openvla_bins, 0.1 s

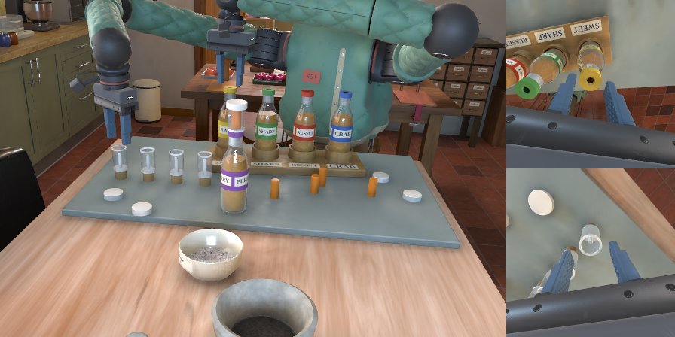R -321 -78 1149, -4 92 40, -74 -29 60, 51. L -59 -226 1226, -4 92 40, -93 -18 33, 40. Base. Camera 1449, 4 -92 -40

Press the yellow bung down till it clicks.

128 128 128 128 128 128 118 128 128 128 128 128 128 93 128 128 128
